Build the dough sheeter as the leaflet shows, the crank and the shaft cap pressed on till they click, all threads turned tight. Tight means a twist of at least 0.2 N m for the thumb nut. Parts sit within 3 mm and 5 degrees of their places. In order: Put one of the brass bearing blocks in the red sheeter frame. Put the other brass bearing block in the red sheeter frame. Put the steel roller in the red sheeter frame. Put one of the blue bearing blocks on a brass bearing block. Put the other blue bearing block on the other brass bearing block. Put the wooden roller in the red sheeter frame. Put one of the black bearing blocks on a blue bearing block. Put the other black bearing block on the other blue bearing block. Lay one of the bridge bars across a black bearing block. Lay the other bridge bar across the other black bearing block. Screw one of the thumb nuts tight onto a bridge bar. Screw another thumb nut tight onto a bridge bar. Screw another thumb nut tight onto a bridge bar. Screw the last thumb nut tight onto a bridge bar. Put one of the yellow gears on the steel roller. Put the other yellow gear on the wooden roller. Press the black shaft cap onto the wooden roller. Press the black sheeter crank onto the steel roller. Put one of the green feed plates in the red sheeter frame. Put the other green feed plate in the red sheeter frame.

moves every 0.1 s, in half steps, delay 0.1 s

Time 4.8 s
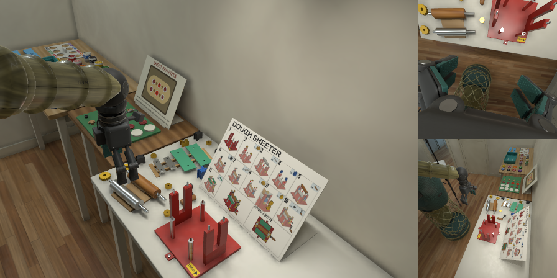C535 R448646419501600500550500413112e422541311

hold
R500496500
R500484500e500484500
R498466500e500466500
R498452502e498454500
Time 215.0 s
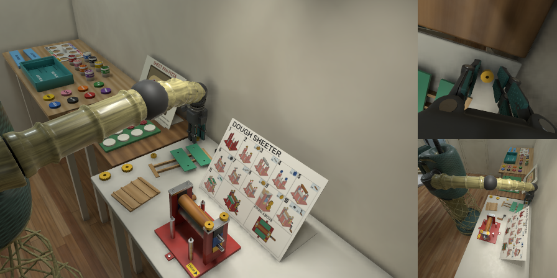C535 R495725570500600501579499562037e460621464

hold
R500500500500500500472
hold
hold
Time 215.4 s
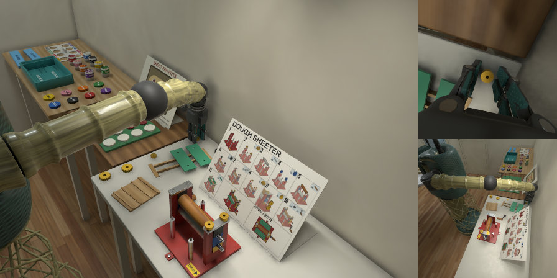C535 R495725570500600500579500562027e460622464

hold
hold
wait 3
R500482498
R500462492
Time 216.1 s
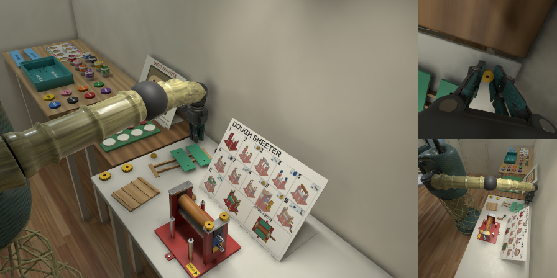C535 R495725570500600500579500562020e460622464

R499440472500498500500
R497430446500494502500e541414444
R498428424500486502500e550406425
R497438412500476502500e549410414
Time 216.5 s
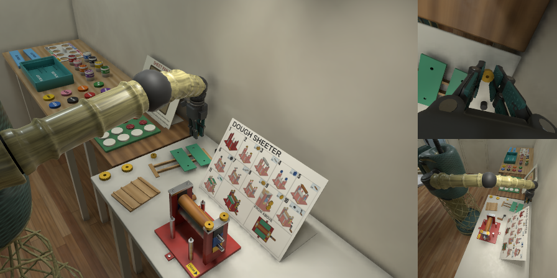C535 R495715564500600500578499563020e465609458

R495452410500468502500e542422416
R495458412498464502500e538438418
R497464410498462500500e536446416
R497466410500462500500
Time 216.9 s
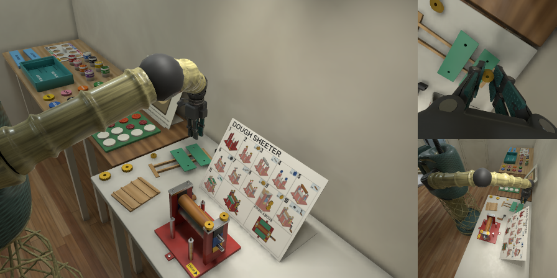C535 R494704546500600501563499578020e474591440

R497468410500462502500
R497466410498462502500
R497466412498462502500e522464415
R497468410498462500500e523470411
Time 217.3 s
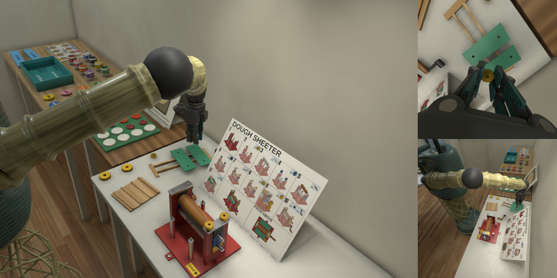C535 R493696526500600501539499592020e480580422

R497468410498462500500
R497466410500462500500
R497466412500462502500
R497468412498462502500e511482406
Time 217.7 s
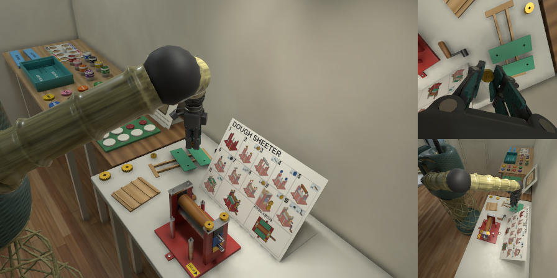C535 R493689507501600501512499599020e484573402

R497468412498462500500e507482406
R497468410498462500500e505484404
R497466410498462500500e501486404
R497468410498462500500
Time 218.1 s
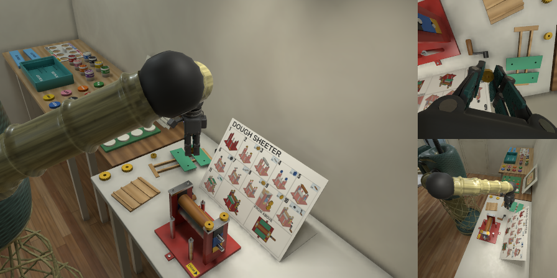C535 R492683488501600501484500599020e486569382

R497468408498462502500
R497468406498464502500
R497472402498472500500e488498393
R497480402498480500500e486504393
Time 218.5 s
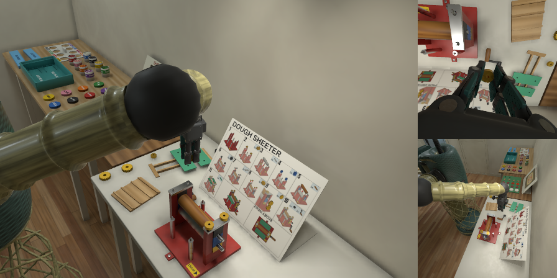C535 R491676469500600500458500591020e484566360

R498500418
R499518440498496502500
R498528470
R499526490
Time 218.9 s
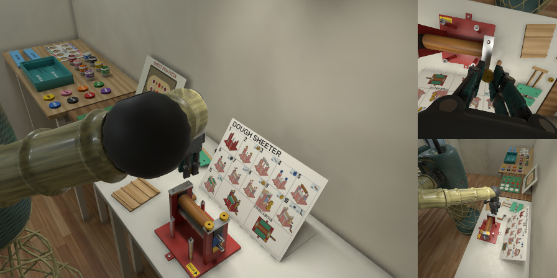C535 R491675451500600500449500586020e482567342

R500516500
R500506500
hold
hold
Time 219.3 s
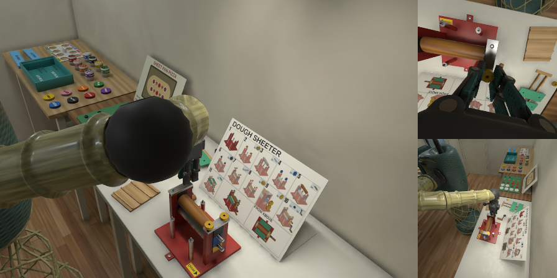C535 R491679450500600499449501586020e482569342

hold
R500500502
hold
R498500502
hold
R500500502
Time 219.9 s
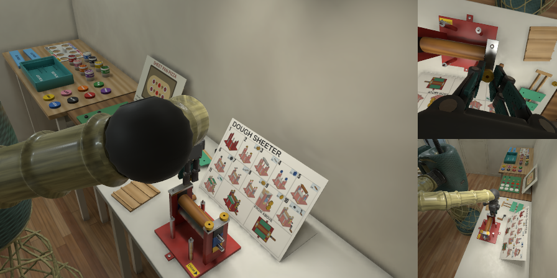C535 R491679450500600499449501586020e482569342

hold
hold
hold
R498502500500500504500
R496508500498500508500
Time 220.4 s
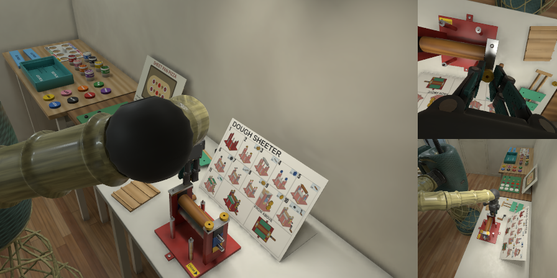C535 R491679450500600499449500586020e482569343

R498512498495500510500
R498516500496500508500
R500516500
R498514500498500502500e508512502
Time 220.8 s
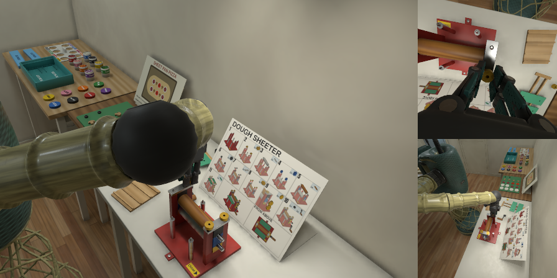C535 R491682450494600497449500586020e484571344

R498508500
hold
hold
R498506500496544498500
